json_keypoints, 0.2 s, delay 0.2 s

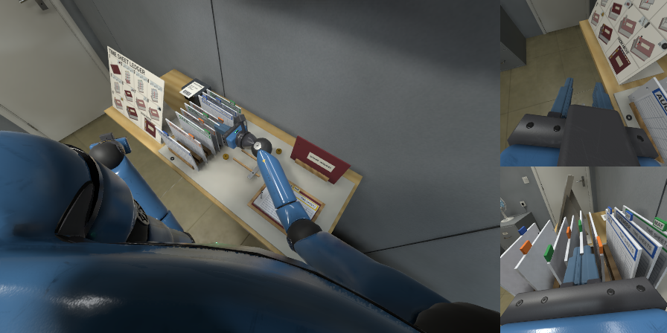R 566 296 156, 37 91 -18, 93 -38 1, 4. L 350 601 203, 47 67 -58, 70 -68 -21, 36. Base. Head 17 60. Camera 95 20 741, 48 14 -86, 29 -96 0
{"right": {"points": [522.0, 186.9, 177.2, 555.3, 300.9, 155.6, 577.6, 291.8, 155.8]}, "left": {"points": [293.4, 521.0, 272.5, 369.7, 582.0, 197.3, 330.1, 620.2, 209.3]}, "base": [0.0, 0.0, 0.000], "head": [0.291, 1.041]}

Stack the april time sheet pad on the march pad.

{"right": {"points": [505.5, 148.4, 239.9, 540.6, 261.7, 218.8, 559.3, 254.1, 218.9]}, "left": {"points": [293.1, 520.8, 272.7, 369.4, 581.8, 197.6, 329.8, 620.0, 209.5]}, "base": [0.1, -0.2, 0.000]}
